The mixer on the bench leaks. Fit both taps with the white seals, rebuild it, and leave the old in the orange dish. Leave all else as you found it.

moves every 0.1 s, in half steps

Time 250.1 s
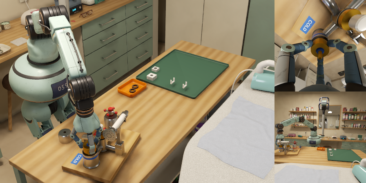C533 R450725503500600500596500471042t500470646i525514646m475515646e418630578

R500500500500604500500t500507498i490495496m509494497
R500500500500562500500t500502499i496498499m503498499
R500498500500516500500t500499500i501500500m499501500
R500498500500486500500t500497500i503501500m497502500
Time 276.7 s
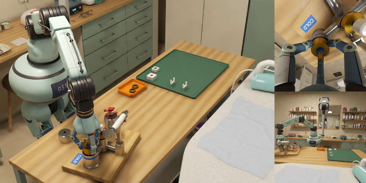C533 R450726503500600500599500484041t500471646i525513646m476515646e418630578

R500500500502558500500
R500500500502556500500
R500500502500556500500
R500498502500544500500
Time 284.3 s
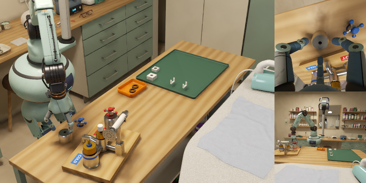C533 R418735546500600499598500519067t500458646i536521646m464521646e405600594

hold
R500500500
hold
R500504500
R502520498
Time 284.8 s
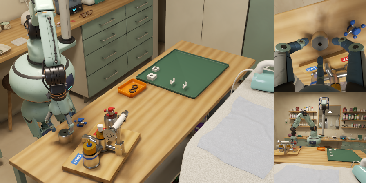C533 R418736546500600500598500519067t500458646i536521646m464521646e405601594

R502536498
R502542498
R502540498
R500524500500498500500
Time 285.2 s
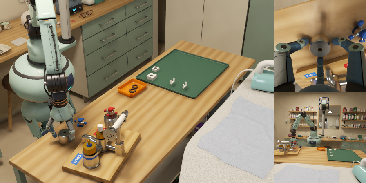C533 R419744545500600500598500519067t500458646i536521646m464521646e407606589

hold
hold
R500500500t500505500i496498500m504497500
hold
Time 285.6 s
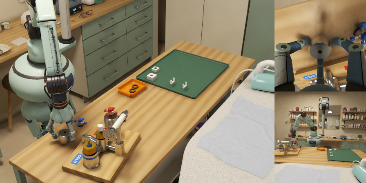C533 R418745546500600500598500520066t500459646i536521646m465521646e407607589

Rt500505500
Rt500505500i496498500m504498500
Rt500505500i496498500m504498500
Rt500505500m504498500
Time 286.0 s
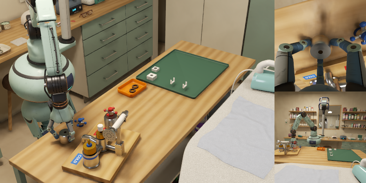C533 R418745546500600500598500520055t500465647i532519646m469518647e407607589

Rt500499500i501500500m501500500
Rt500504499i495497499m505497499
Rt500508497i490493497m510494496
Rt500513496i485491495m514492495
hold
Rt500511497
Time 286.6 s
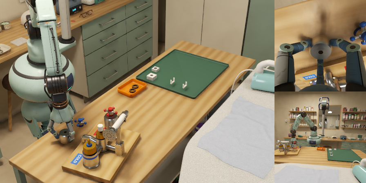C533 R419745546500600500598500520052t500467646i531518646m471517646e407607589

hold
hold
R500482500
R500460500
R500436498
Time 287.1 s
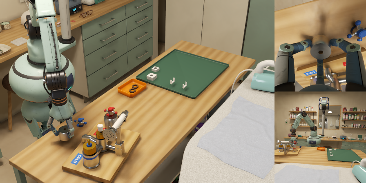C533 R419739546500600500598500520052t500467646i531518646m471517646e406604591

R505420495
R516418478
R528430461
R540444442
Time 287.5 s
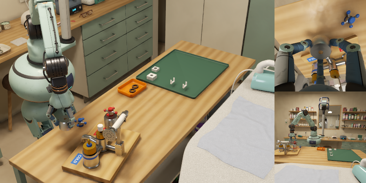C533 R423723539500600500598500520052t500467646i531518646m471517646e405597598

R550452430
R553458427
R553458425
R551458427500500500500
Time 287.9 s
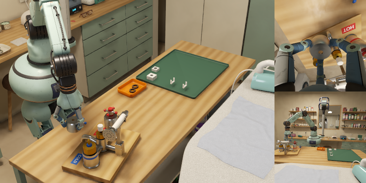C533 R435713523500600500598500520052t500467646i531518646m471517646e409603593

R551460427
R551460425
R550460430
R540470442
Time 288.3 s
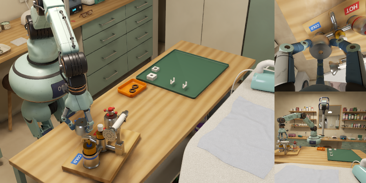C533 R446705508500600501598500520052t500467646i531518646m471517646e413614585

R529484457
R519508473
R510534488
R503546495
